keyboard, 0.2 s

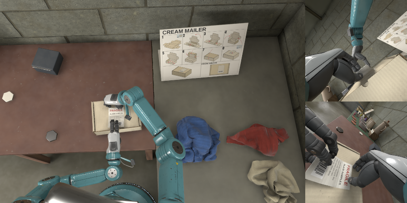R -189 1291 413, -1 100 1, -96 -1 29, 30, tips 15 24 124, 21 70 125, 4 69 125. L -175 1271 314, -7 53 85, 4 85 -53, 14, tips 15 -32 124, 21 -61 126, 4 -61 125. Base. Camera 1384, 0 95 32, 100 0 0

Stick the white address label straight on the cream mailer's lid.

R> z5 index 0 -1 -1 L> f4 s1 i1 x9 thumb 0 -3 0 index 0 2 0 middle 0 3 0
